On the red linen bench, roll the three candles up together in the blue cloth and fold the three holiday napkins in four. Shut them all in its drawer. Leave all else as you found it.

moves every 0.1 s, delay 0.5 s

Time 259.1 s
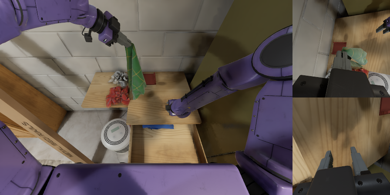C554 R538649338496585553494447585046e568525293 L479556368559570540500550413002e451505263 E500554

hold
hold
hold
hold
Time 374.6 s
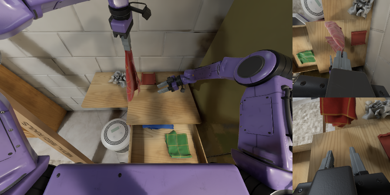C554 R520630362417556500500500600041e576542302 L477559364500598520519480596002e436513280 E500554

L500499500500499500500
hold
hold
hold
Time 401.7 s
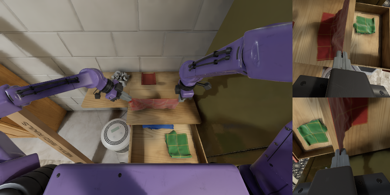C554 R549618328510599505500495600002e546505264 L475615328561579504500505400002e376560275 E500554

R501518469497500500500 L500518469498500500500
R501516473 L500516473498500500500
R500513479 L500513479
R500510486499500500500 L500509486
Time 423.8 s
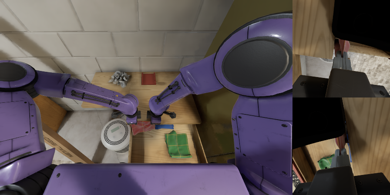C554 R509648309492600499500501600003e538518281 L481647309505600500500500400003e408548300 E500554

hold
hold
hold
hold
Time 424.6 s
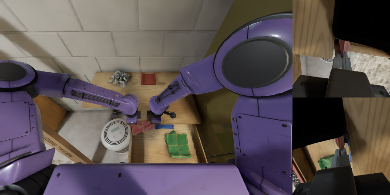C554 R509648309492600499500501600003e538518281 L481647309505600500500500400003e408548300 E500554

Re517502509
Re524504514
Re526505516
Re528507516
Re530509517
Re532512518
Re535515519
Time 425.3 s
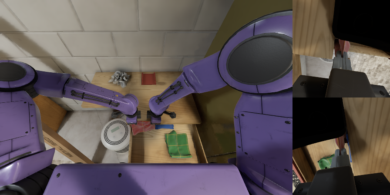C554 R509647309492600499500501600003e540518283 L481647309505600500500500400003e408548300 E500554

R500500500e539520520
Re542525520
Re545531520
R500503501501500500500e539532518 L500503500501500500500
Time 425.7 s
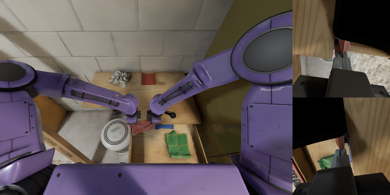C554 R509647309492600499500501600003e550520288 L481647309505600500500500400003e408548300 E500554

R501512501503500501500e521525514 L500512500503500499500
R501521501505500502500e500515510 L500521500504500499500
R500529501507500503500e486509508 L499528500505500499500
R499530500507500504500e480507507 L499530500506500499500
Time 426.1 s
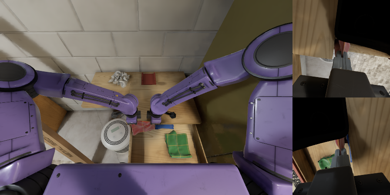C554 R509647309492600499500501600003e562526294 L481647309505600500500500400003e408548300 E500554

R500527499506500504500 L500528500506500500500
R501522499504500503500 L501523500505500500500
R501518499503500503500 L501518499
R501514497502500503500 L500513497502500500500
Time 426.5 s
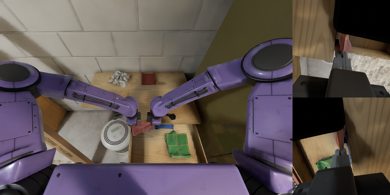C554 R509652309490599503500497600003e571535300 L481652309505600503500503400003e408550301 E500554

R500509492501499503500 L500509492
R500505485500499503500 L500506485
R500503478499500503500 L500504478499500500500e501504501
R500503474498500503500 L500502474498500500500
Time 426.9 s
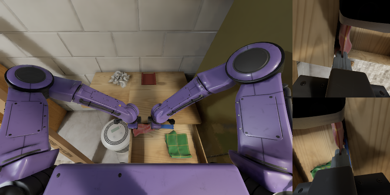C554 R509662309486599509500491600003e564539303 L481662309505599509500509400003e412555304 E500554

R501503472497500502500 L500502473497500500500
R500502473497500502500 L500502473496500500500
R500503474496500502500 L500503474496500500500
R500504474496500502500 L500504474496500500500
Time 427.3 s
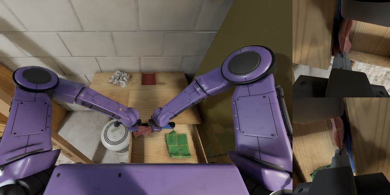C554 R509664306483598510500490599003e565540303 L481664306506599510501510401003e413556305 E500554

R500505474496500502500 L500505474496500500500e502507503
R500506474496500502500 L500506473496500500500e503510503
R500508474 L500508474496500500500
R501510474497500501500 L500510474
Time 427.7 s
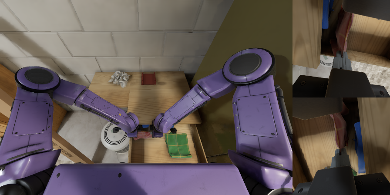C554 R509665297480598507500493600003e567542304 L481665297506600507501507400003e414557305 E500554

R501513474497500501500 L501513474497500500500
R501516474496500500500 L501516474497500500500
R500518474e503534507 L500519474496500500500
R500520476497500500500 L500520476
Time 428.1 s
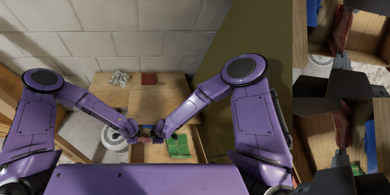C554 R509667288478597502500498600003e569548306 L481667287506600502501502400003e415560306 E500554

R500520478 L500520479498500500500
R500520481498500500500 L500520481
R501520483 L500520483499500500500e505525501
R500520485 L500520484
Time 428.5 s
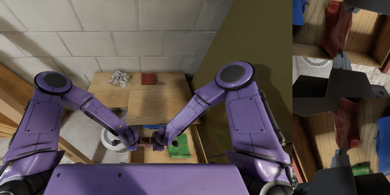C554 R509672280477597499500501600003e570554308 L481671280506600499501499400003e418563308 E500554

R500520486499500500500 L500520485499500500500
R500520487 L500520486499500500500
R500521487 L500521488498500500500
R501523488499500500500 L501523488
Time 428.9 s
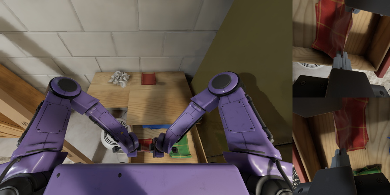C554 R509678273478597496500504600003e571566310 L481678273505600496501496400003e421571309 E500554

R501524488 L501524489
R500523490499500500500 L500523489499500500500
R500520491 L500520492
R500515494499500500500 L500515494
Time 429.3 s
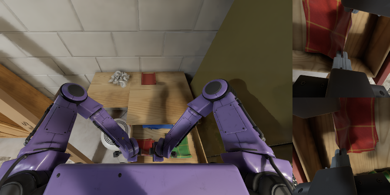C554 R509685268478597495500505600003e570575310 L481685268505600495501495400003e423579309 E500554

hold
L500504498
hold
hold
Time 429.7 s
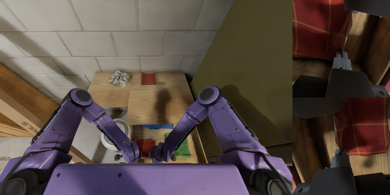C554 R509693264478597494500506600003e569584309 L481693264505600494500494400003e426586308 E500554

hold
hold
R500500499500500501509 L499500499500500499509
R500500498500500501521 L499499498500500499521
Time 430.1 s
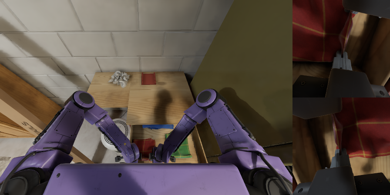C554 R509696263478597494500506600003e568587309 L481696263505600494500493400003e427590308 E500554

R500500496 L499499497499500500500
R500499496499500500508 L499499497499500500508
R500498496498500500500 L500498496498500500500
R500497495498500500508 L500497496498500500508e496499500
R500496495497500500500 L500495495497500500500e496498500
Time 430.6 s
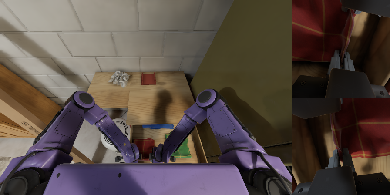C554 R509696263477597494500506600024e568587309 L481696263506600494500494400024e427590308 E500554

R500494496 L500494496
R500488498498500500500 L500489497
R500482500 L500484500499500500500
R500477502 L500477502
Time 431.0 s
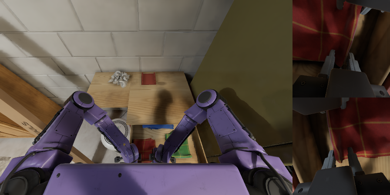C554 R509696262477597492500508600040e569588309 L481696261506600492500492400040e426590308 E500554

R501474504 L500473504
R501475509 L499470511501500500500
R503477516501500500497 L497469518502500499500
R504479525503500500500 L495468529504500498500e479464498
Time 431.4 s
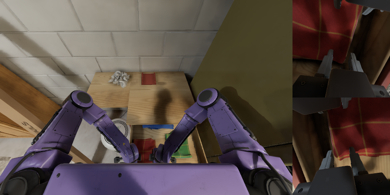C554 R509693260477597490500510599040e569586309 L481693260506599490500490401040e425589308 E500554

R506480534504500500500 L494467538506500497503e472460494
R506481539504500500500 L492468544507500497500e468461490
R506481541 L490470546507500497500
R506481541 L486472545507500497500
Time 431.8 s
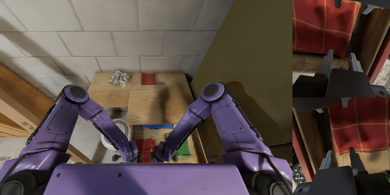C554 R509685262477597490500510599038e570578310 L481684263506599490500490401040e424581309 E500554

R506480542501500500496 L482473544507500497500
R506479543 L477474544507500497500
R506478543500499499496 L474475544507500496500
R505478543 L471477543507500497503e458480466
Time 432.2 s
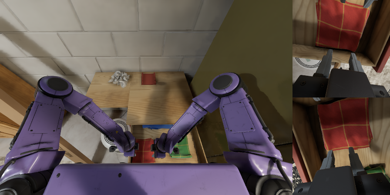C554 R511678273477597494500506600037e572566309 L478673275510599497500497400043e415568307 E500554

R504480542500500500500 L471480540507500497500
R503483536 L475483533506500498500
R503487528 L481487526505500498500
R504492516 L489492517
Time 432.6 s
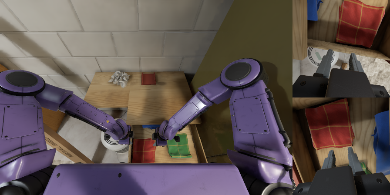C554 R513670289477597494500506600032e570546305 L471663292514599505500505400043e400554298 E500554

hold
L498499502
hold
R499500500
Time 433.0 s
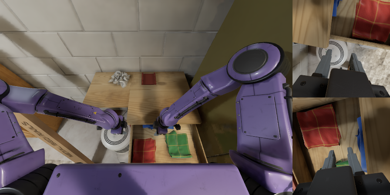C554 R515664302477597495500506600032e570538302 L463657304518598512500512401046e389550287 E500554

hold
L499499507502500501497
L494498518505500502500
L488497533510499503495
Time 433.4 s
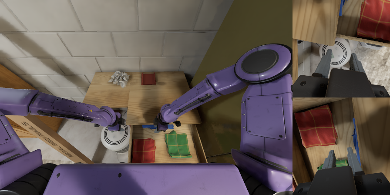C554 R515663304477597494500506600032e572538301 L461656306518597513501514401046e387549285 E500554

L483496545513499504500e497501497
L480495554516498505497e497503498
L479494560517498506500e498504500
L480495563517498505497
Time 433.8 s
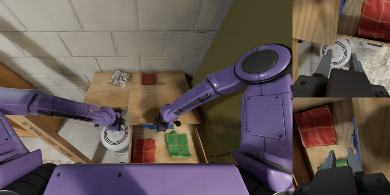C554 R515663304477597494500506600032e572539302 L460655307517597515500515401043e387549286 E500554

L482496563516499505500
L485497562515499504500
L488499561513500503500
L492501562511500502500
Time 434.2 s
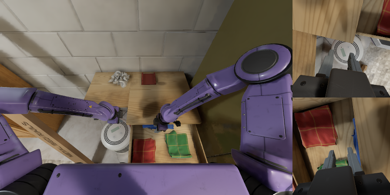C554 R515663304477597494500506600032e572539302 L455654322513595529501529404037e386549285 E500554

L494503564510501502500e516512519
L495504566510501502500e519514521
L496505567509501502500e522516522
L496506566509501502497
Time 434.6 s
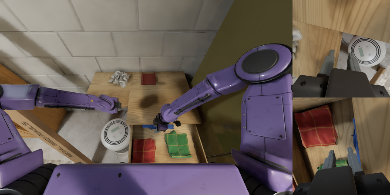C554 R515663304477597494500506600032e572538301 L448653346507588547500547412034e389551288 E500554

L497506565508501501500
L498506560508501501500
L499505555507501501500
L499504546506501501500
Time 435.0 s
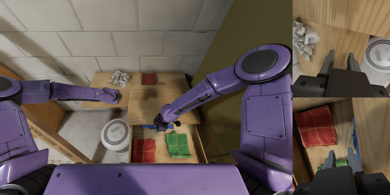C554 R515663304477597494500506600032e572539302 L446655368505582556498557418034e395555295 E500554

L499503537505501500500
L500503526
L500502514
hold
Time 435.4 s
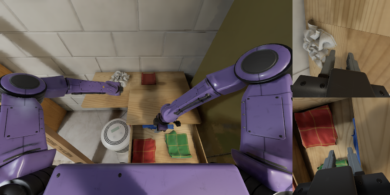C554 R515663304477597494500506600032e572538301 L445656387504578563496563422031e402559300 E500554

hold
hold
L499503509500501501496
L499507517500502501493
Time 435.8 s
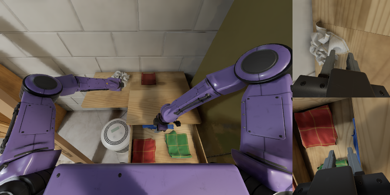C554 R515663304477597494500506600032e572538301 L445658399505575566495566425031e409564305 E500554

L499510524500503501500e519515507
L500511525501503500500
L500511520
L500511514
L500510509
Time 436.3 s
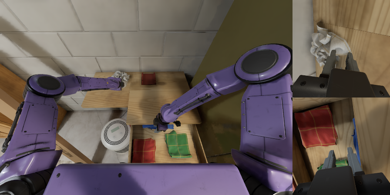C554 R515663304477597494500506600032e572539302 L445658401505575566494567426024e411565306 E500554

L500508506
L501506503
hold
hold
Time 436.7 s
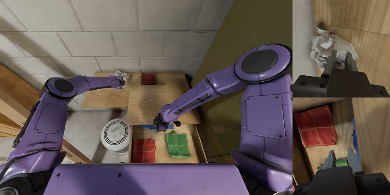C554 R515663304477597494500506600032e572539301 L445662408507574567492567426024e417571308 E500554

hold
hold
L500500500
hold
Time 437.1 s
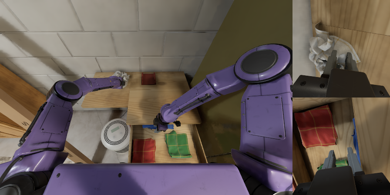C554 R515663304477597494500506600032e572539302 L445665410507574567492567426024e420575309 E500554

L500501501
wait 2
L500500499
L500501495
L499502491
L499503486
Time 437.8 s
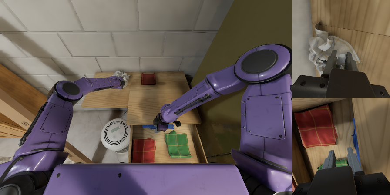C554 R515663304477597494500506600032e572539302 L445665410507574567492567426024e420575309 E500554

L499505483
L499507480
L499509478
L498511475
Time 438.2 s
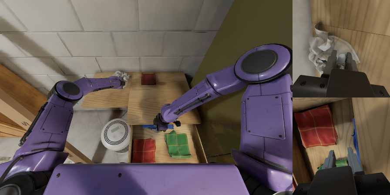C554 R515663304477597494500506600032e572539302 L445665410507574567492567426024e420574309 E500554

L498513473
L498515471
L498517469
L497519467
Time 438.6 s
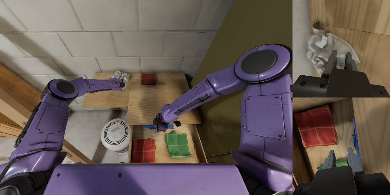C554 R515663304477597494500506600032e572539302 L444665406507574567492568427022e416572308 E500554

L497521466
L497523465
L497526465
L496528466
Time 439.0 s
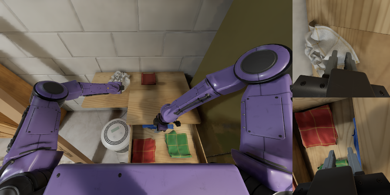C554 R515663304477597495500505600032e571539303 L444666397507572569492569428020e406572305 E500554

L496530466
L495531467
L495533467
L498504506499500500500
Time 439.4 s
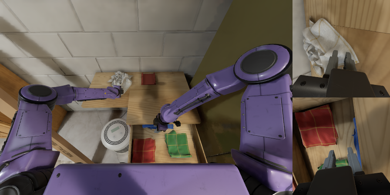C554 R515663304477597495500505600032e571539303 L443666389507571570492570429019e399573302 E500554

hold
R498501504
L499506510498500500494
hold
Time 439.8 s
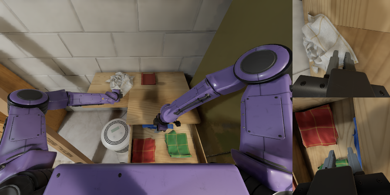C554 R514663305477597495500505600032e571539304 L443666381507570571492572431016e393574298 E500554

hold
L500503500
L499503500
hold
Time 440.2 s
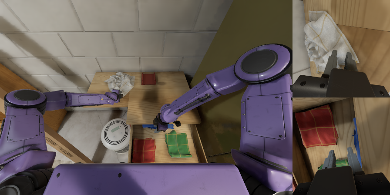C554 R515663304477597495500505600032e572539302 L444665381507569572492572431022e394573297 E500554

hold
hold
hold
L500503496500499500500
